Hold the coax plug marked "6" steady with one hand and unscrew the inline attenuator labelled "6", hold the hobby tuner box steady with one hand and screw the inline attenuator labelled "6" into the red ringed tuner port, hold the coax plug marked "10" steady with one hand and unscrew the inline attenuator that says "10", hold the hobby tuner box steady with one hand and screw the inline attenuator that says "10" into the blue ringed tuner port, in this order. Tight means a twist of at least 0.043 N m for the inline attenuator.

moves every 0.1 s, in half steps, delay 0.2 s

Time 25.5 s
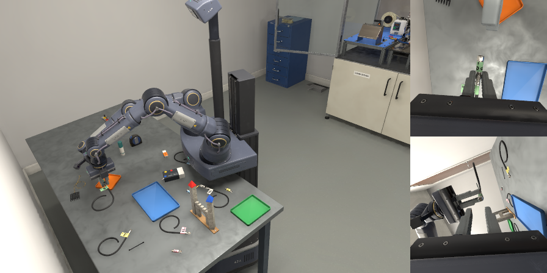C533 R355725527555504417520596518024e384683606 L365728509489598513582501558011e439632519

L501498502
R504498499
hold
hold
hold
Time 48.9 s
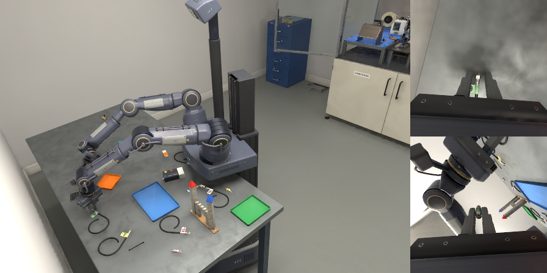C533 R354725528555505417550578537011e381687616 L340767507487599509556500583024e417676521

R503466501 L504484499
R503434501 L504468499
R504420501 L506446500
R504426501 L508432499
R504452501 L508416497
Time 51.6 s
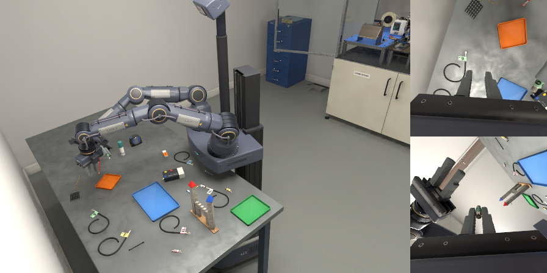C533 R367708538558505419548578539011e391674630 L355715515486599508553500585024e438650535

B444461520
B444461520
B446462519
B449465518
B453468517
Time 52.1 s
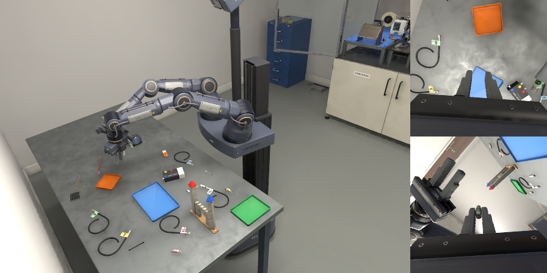C533 R391708559564505423545578543011e408674651 L381715535486599507547500588024e462650560

B458471515
B466476512
B473481509
B481488506
B490494503
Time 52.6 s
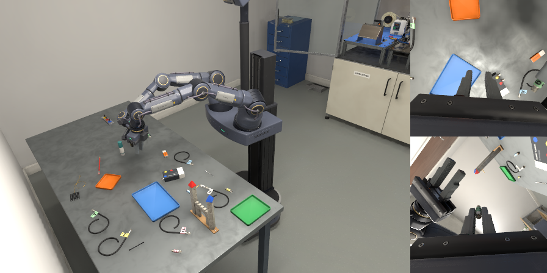C533 R408708575568505427543578545011e421675670 L399715551485599506542500591024e480651582

hold
hold
hold
hold
hold
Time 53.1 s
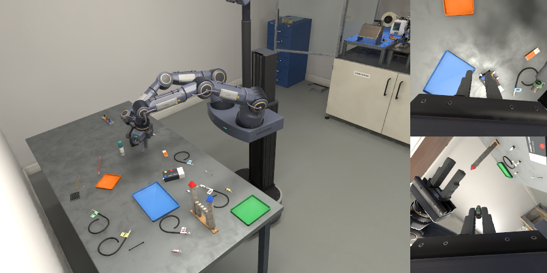C533 R413708580569505428542578546011e424675674 L404715556486599506540500591024e483651587

hold
R503500503502502499500 L507502502500498500540
R505504515506508494500 L523518505499490503540
R505510528511514488500 L544532510499480504540
R507514538516518484500 L558542514498474507540
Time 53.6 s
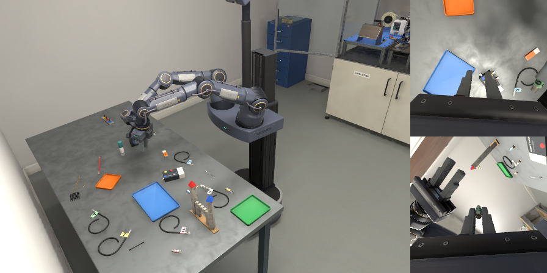C533 R413708581569505428543578546011e423674675 L404715556485599506540500592024e484650587

R508516540519520481500 L566550513498470507540
R507518544518522479500 L572556513500468506500
R506520547517524477500 L572558513501466508500
R506520547517524475500 L572558513499466509500
R508520546517524475500 L573558515501466508500
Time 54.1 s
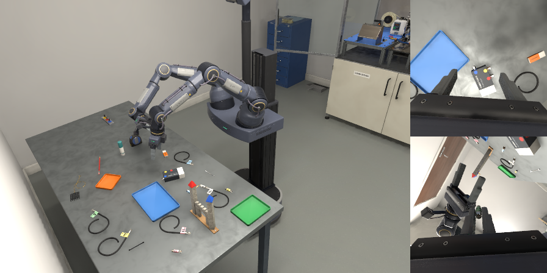C533 R414712589558506419560565547011e422664688 L417726559480598501520503598082e493634592

R508520546515524476500 L573558515501466508500
R508520546512524475500 L573560515501466510500
R508518546512524473500 L566552513501470510500
R508518546512524473500e506486536 L548536509503476508500
R505516539509520478500e505488528 L529520505502484506500
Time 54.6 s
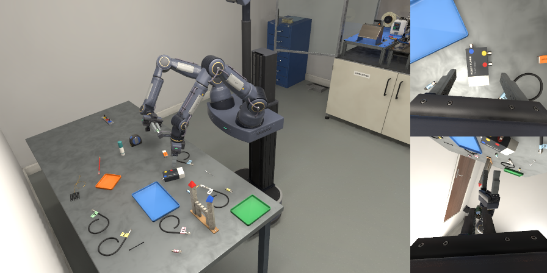C533 R415718602537507408584539537011e423657703 L438744563471596493484502599086e498628594

R503508520504510488500e502498512 L513508502
R502502506
hold
hold
R505506520502510489500 L493518498500500500490
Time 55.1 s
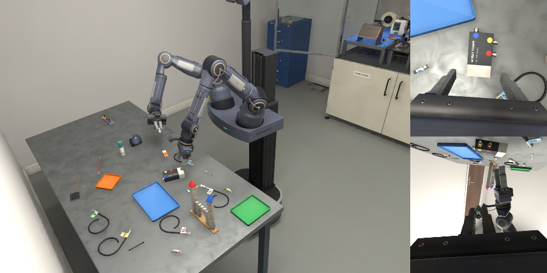C533 R416722610525509404594523527011e424655709 L445750564468594491472500596086e500628591

R505514539505522477500 L487536498
R506520549505526473500 L485544499499498498500
R507518544503522473500 L484542497
R505510528502514482500 L484544497
R503502509 L486544496
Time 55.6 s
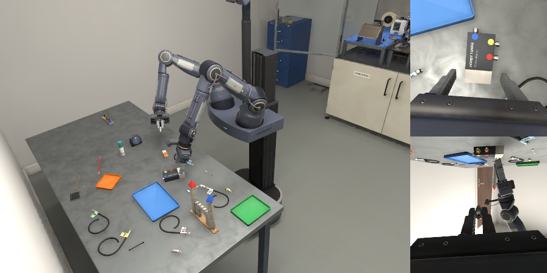C533 R416725618512509401599507513011e425654715 L442757564469595490471501596081e495633590

L490532495
L495520498
L499508498
L502502499
R502498499
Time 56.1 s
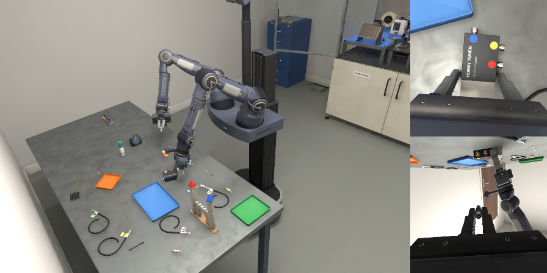C533 R417726620509509401600501509011e425654718 L439766563469595490471501596076e489641587

L503500501500500500460
L503498501500500500460
L502498499500500500460
L502498499
hold
L503498501501500502460
L503498501501500502490
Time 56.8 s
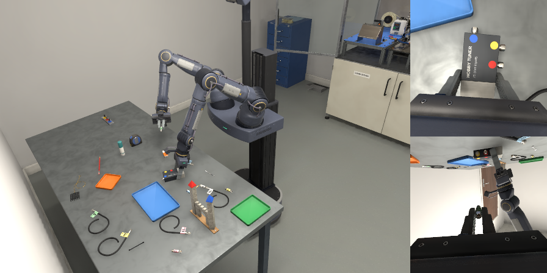C533 R417726620509509401600501509011e425654718 L439766563469595490471501596060e489642587

L502500499500500500490
L502500499500500500490
hold
hold
hold
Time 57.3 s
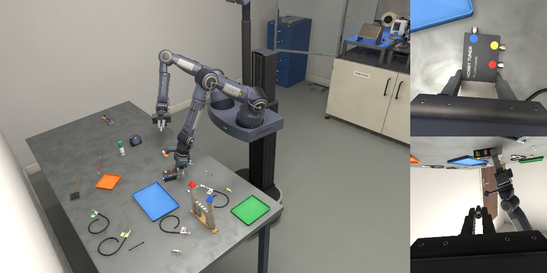C533 R417726620509509401600501509011e425654718 L439766563469595490471501596060e489641587

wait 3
R502498499500502500500 L502486499
L502468499
L500446500
L499430498
L494418483503506503500
L489418462506512504500e546468469
L481432434506516506500
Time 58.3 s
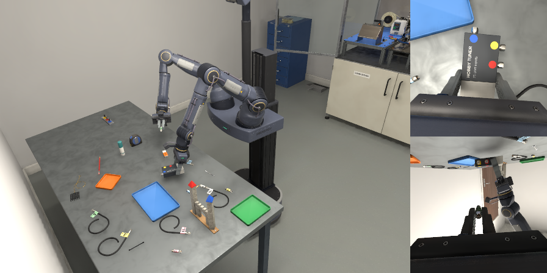C533 R417726620508509401600501508011e425654718 L439756563469595490471500596060e493635591

R504500492 L474450420506516506500
R505504460 L472458412506516506500
R508506425 L474462418506514506500
R509508406501500502500 L483474440505512507500
R510508408 L491486469502508506500
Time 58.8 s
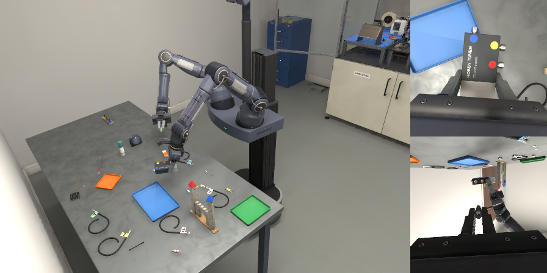C533 R417726617508509401600501508011e424656716 L433740546464593500485494599060e502633579

R512508407 L496490489
R511506405
R510508408 L503496501501500502500
R510508408
R510508408
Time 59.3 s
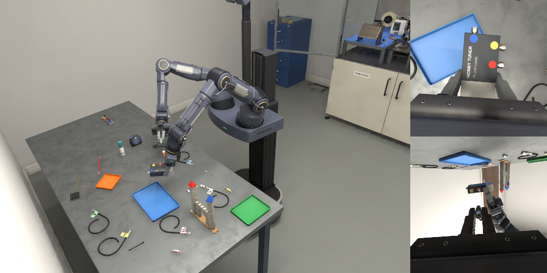C533 R419729591509509401600502509011e420664700 L430736537462592505491491599060e504636573

R508506408
R508506408
R510506412
R506504439
R504502469
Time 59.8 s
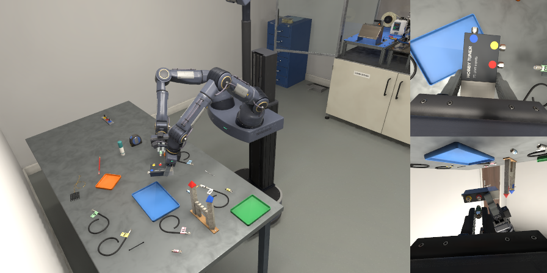C533 R422731565509509401600502509011e422673681 L430736537461592505491491599060e504636572

R501500491
hold
L501498502
hold
hold
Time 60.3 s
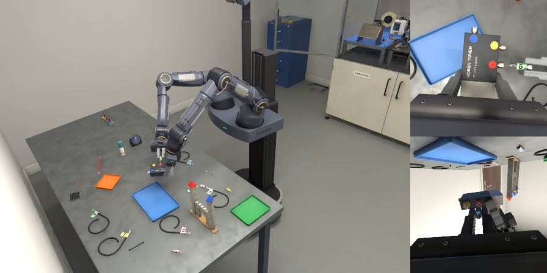C533 R423732556508509401600502508011e423676674 L430736537461592505491491599060e504636572

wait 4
L499498504
hold
hold
L503496501
hold
R501498497
R500500494500498500500
R501500491
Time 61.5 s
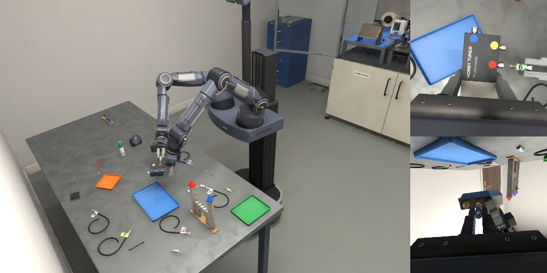C533 R423732556508509401600502508011e423676674 L430736537461592505491491599060e504636572

R502498493
R502498495
R502498495
R503496497
R503496497
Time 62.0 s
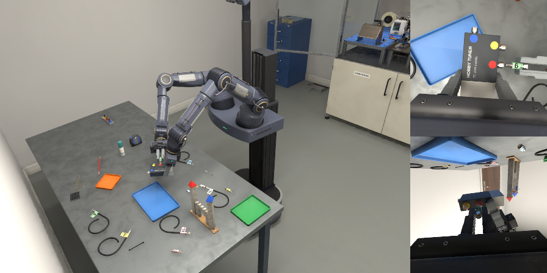C533 R422733554509509401600502509011e424677672 L430736537461592505491491599060e504636572

hold
R502500499
hold
hold
R501498502
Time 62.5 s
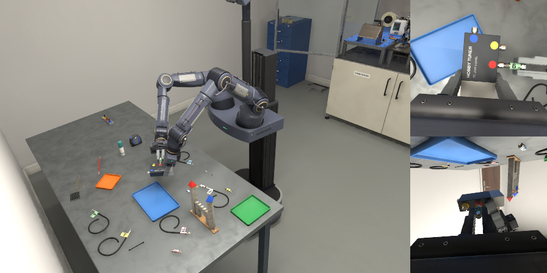C533 R423732553509509401600502509011e424677671 L430736537461592505491491599060e504636572

hold
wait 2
R502498499500500494500
R502498499504504456500
R500498500507508417500
R501498502507510400500
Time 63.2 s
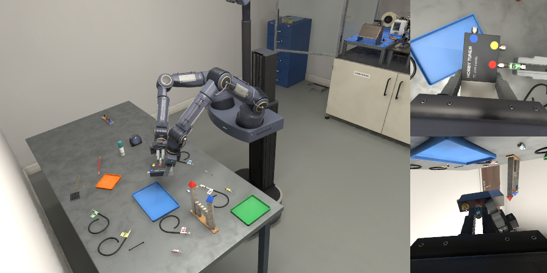C533 R423732553510509401599495509011e424677671 L430736537461592505491491599060e504636572

R501498502508510396500
R501500504508510396500
R501498504507510394500
R501498504508510396500
R501498504508510396500
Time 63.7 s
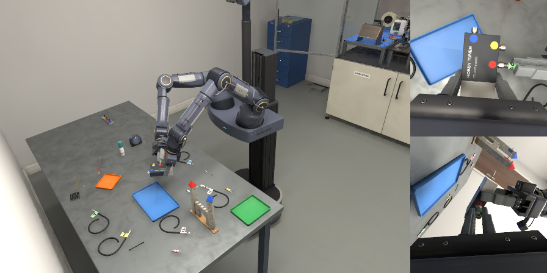C533 R423732552509509401555417497011e424679672 L430737537461592505491491599060e504636573

R501498504507510394500
R501498504506510396500
R499498504507510394500e501502496
R499498504508510396500
R501498502507510394500
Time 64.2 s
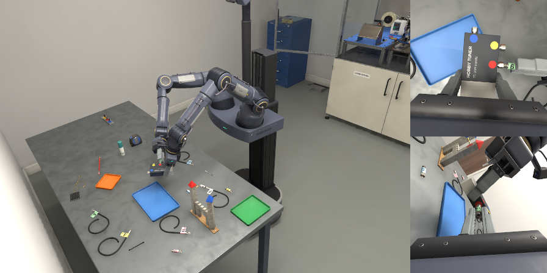C533 R423732552508509401462408488011e423680673 L430736537461592505491491599060e504636573

R501500504507510394500
R499500504507510394500
R499498504507510394500
R501498504508510396500
R501498504508510396500
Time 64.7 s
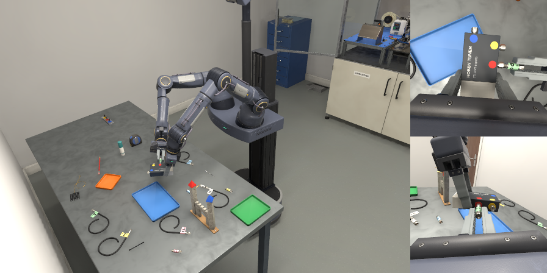C533 R423733552509510401402483490011e423680674 L430737537461592505491491599060e504636573

R502498506507510394500
R500498506508510396500
R500498506508510396500
R500498506508510396500
R500498506507510394500
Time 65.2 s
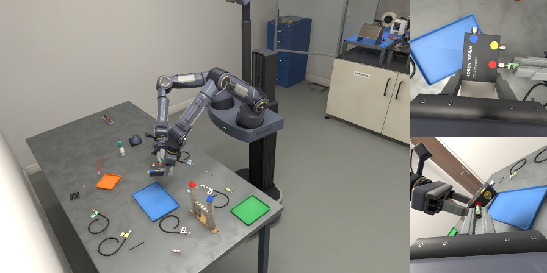C533 R423732552509510401430572501011e423681674 L430736538461592505491490599060e504636573

R500498506507510398500
R501498508508510396500
R501498508508510396500
R500498506507510394500
R500498506506508403500
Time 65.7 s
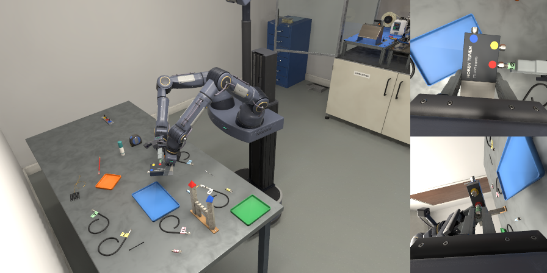C533 R423732553509510401522597511011e422681675 L430736538461592506492490599060e504636573

R500500506504504439500
R500500506503502478500
hold
R500498506500500500500
hold
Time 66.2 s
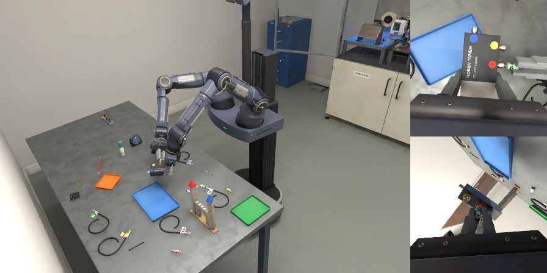C533 R423732553509509401571569513011e422682675 L430737538461592506492490599060e504636573

hold
R499500504
R501500502501500502510
R501500502501500502507
hold
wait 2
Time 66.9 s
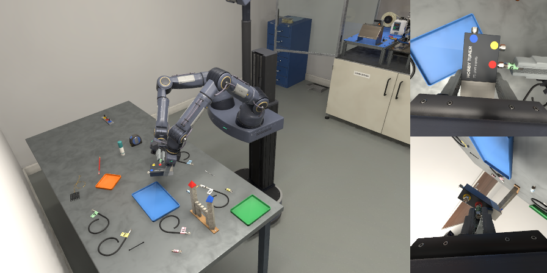C533 R423732552510509401572569513011e422682675 L430737537461592506491490599060e504636572

hold
R503498501499500509500e502496495
R503498501495496546500
R503496501492492586500
R501498502492490604500
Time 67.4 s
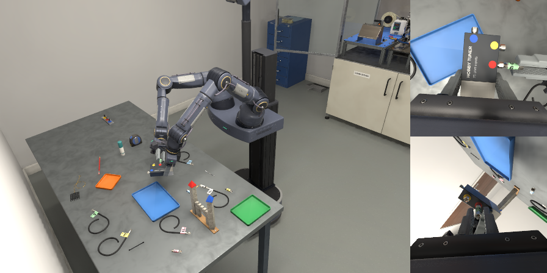C533 R423733553509509401566574513018e423681675 L430736537461592505491491599060e504636572

R501498502492490611500
R503498501490490611500
R503498501490490611500
R501498502491490609500
R501498502490488611500
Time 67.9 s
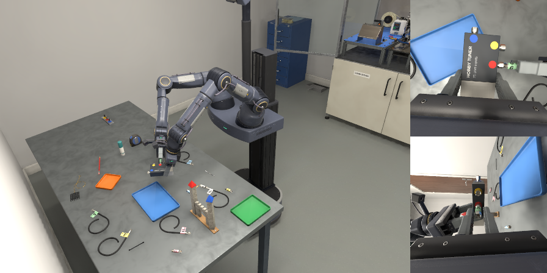C533 R423733552509509401476597507018e423681674 L430736537461592505491491599060e504636572

R503498503491490609500e502496495
R503498503489490610500
R503498501490490611500
R501498502491490609500
R503498501491488609500
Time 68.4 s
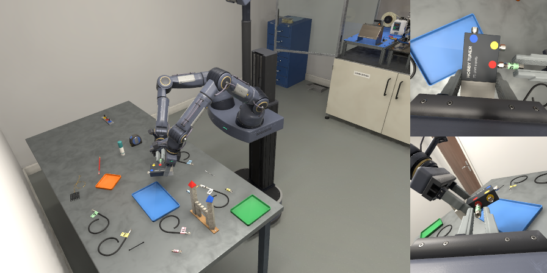C533 R422732553509509401404529494018e423681674 L430736537461592505491491599060e504636572

R503498501491488609500
R503498501489490610500
R503498503489490610500
R503498503491490609500
R501498502490490611500
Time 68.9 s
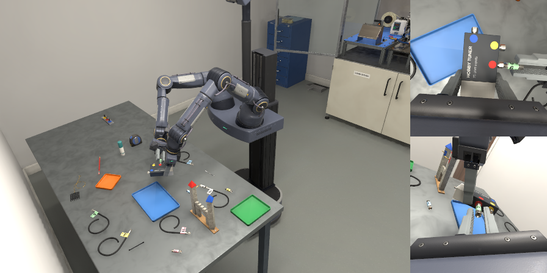C533 R423733552509509401426434487018e423681674 L430736537461592505491491599060e504636572

R501498502491490609500
R501498502490490611500
R503498501491490609500
R503498501492490611500
R503498503491488609500e504492492
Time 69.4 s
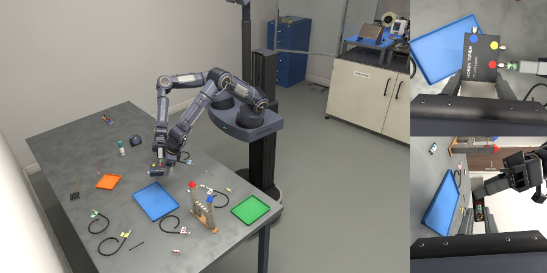C533 R423732552509509401520402493018e423681674 L430736537461592505491491599060e504636572

R501498504491488609500
R501498502490490611500
R501498502491492603500
R503498501495494563500
R503498501498498524500
